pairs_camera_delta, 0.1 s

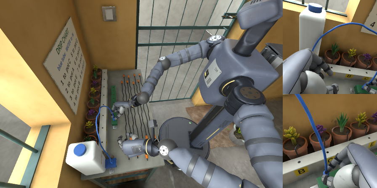R -165 142 777, -43 87 25, -84 -48 26, 1, tips 16 36 124, 16 59 126, 7 45 63, -10 43 56, -22 42 50. L -78 198 592, -39 -9 92, 89 -32 34, 9, tips 15 -30 124, 16 -64 125, 6 -44 74, -10 -41 66, -22 -39 59. Base. Camera 751, 6 -66 -75

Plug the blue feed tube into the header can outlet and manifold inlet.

R: position x=+0 y=+2 z=+2 rotation rx=+0.1 ry=+0.1 rz=+0.0 grip=-1 thumb thumb_x=+0 thumb_y=+16 thumb_z=-6 index index_x=+3 index_y=-16 index_z=-6 middle middle_x=+0 middle_y=+0 middle_z=+0 ring ring_x=+0 ring_y=+0 ring_z=+0 little little_x=+1 little_y=+0 little_z=+0 | L: position x=+0 y=+0 z=+0 grip=-1 thumb thumb_x=+0 thumb_y=+0 thumb_z=+0 index index_x=+0 index_y=+0 index_z=+0 middle middle_x=-1 middle_y=+0 middle_z=+0 ring ring_x=+0 ring_y=+0 ring_z=-1 little little_x=+1 little_y=+0 little_z=+0 | base forward=+0 left=+0 turn_left=+0.0
